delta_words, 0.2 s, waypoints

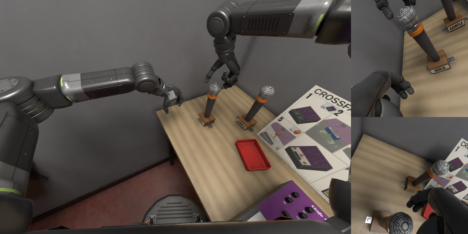R 174 310 450, -29 96 -1, 95 29 5, 75, tips 15 1 124, 24 92 125, 6 91 125, -10 40 64, -22 40 57. L -12 412 407, 0 100 0, -69 0 -72, 57, tips 15 -11 125, 24 -82 126, 6 -83 126, -10 -40 66, -22 -39 59. Base. Head -2 49. Camera 566, 0 76 64, 100 0 0

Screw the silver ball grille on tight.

R right 1 up 34 near 15 tipaway 0 open 1t500500500i500500500m500501500r500500502l500500501 L right 0 open 1t500500500i500500500m500500500r500500500l500500500 E499500
